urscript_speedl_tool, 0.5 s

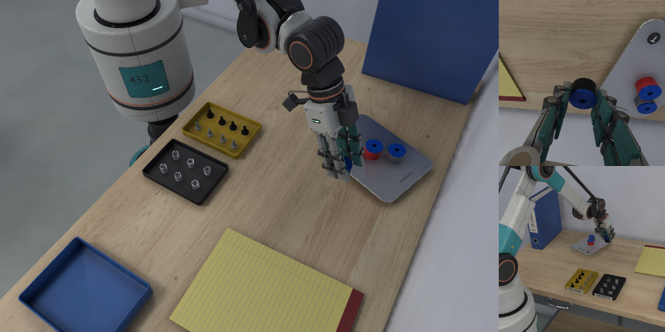R 165 626 471, 29 92 -28, 69 0 72, 39. Camera 736, -3 80 60, 100 4 0

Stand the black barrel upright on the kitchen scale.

speedl(in_tool([-0.085, 0.154, 0.070, -0.11, -0.01, -0.25]), a=5)
rq_move(192)
